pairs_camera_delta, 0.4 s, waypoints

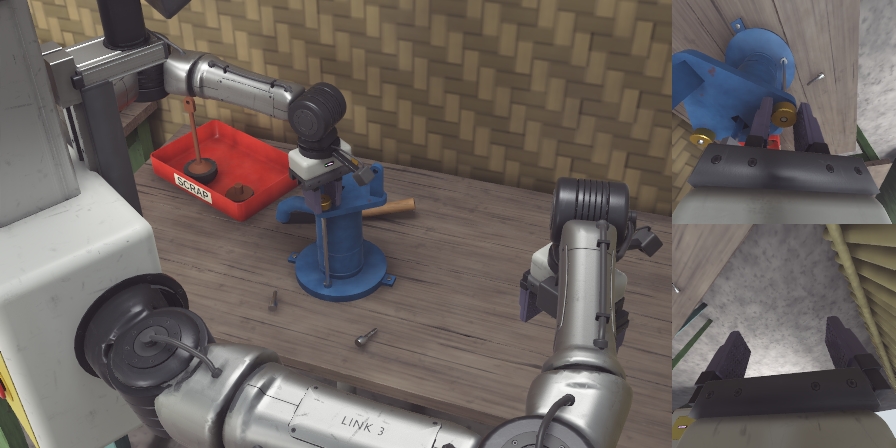R 273 125 1000, 4 79 62, 62 46 -64, 94. L -23 -43 1460, 4 79 62, -82 38 -43, 29. Base. Camera 1083, -4 -79 -62

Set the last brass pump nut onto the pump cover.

R: position x=+0 y=+0 z=+0 | L: position x=+0 y=-1 z=+0 rotation rx=+2.2 ry=+42.9 rz=+33.6 grip=-10 | base forward=+0 left=+0 turn_left=+0.0
